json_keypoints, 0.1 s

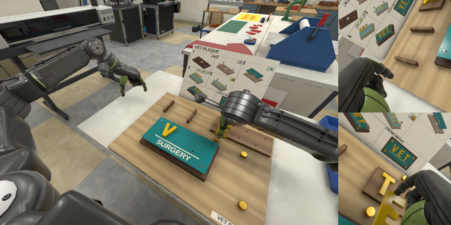R 485 -20 122, 1 0 -100, 99 -16 1, 44, tips 15 6 124, 15 86 125, 6 45 62, -10 43 56, -22 42 51. L 508 389 157, 0 0 -100, -72 70 0, 61, tips 15 5 124, 15 -98 125, 6 -44 74, -10 -40 66, -21 -39 59. Base. Camera 98 35 531, 65 29 -70, 40 -92 0
{"right": {"points": [483.5, -19.3, 242.2, 453.7, -14.6, 121.8, 516.8, -24.6, 122.7], "thumb": [15.2, 6.4, 124.2], "index": [15.2, 86.0, 125.4], "middle": [6.1, 44.8, 62.2], "ring": [-10.1, 43.4, 55.6], "little": [-22.1, 42.1, 50.9]}, "left": {"points": [508.8, 389.1, 277.2, 479.6, 417.3, 157.4, 537.3, 361.1, 157.1], "thumb": [15.0, 4.6, 124.4], "index": [15.0, -98.3, 125.1], "middle": [6.2, -43.7, 74.2], "ring": [-9.6, -40.3, 66.0], "little": [-21.4, -39.3, 59.4]}, "base": [0.0, 0.0, 0.000]}

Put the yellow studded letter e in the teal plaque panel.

{"right": {"points": [464.1, 28.6, 241.1, 440.2, 32.6, 121.1, 488.4, 25.1, 121.2], "thumb": [15.9, 23.6, 123.1], "index": [16.2, 70.2, 124.5], "middle": [6.1, 44.8, 62.1], "ring": [-10.3, 43.6, 55.4], "little": [-21.5, 41.4, 51.0]}, "left": {"points": [509.0, 389.1, 277.2, 479.8, 417.4, 157.3, 537.6, 361.0, 157.1], "thumb": [15.0, 4.9, 124.3], "middle": [6.2, -43.7, 74.3], "ring": [-9.6, -40.4, 66.1], "little": [-21.0, -39.5, 59.6]}, "base": [0.0, 0.1, 0.000]}
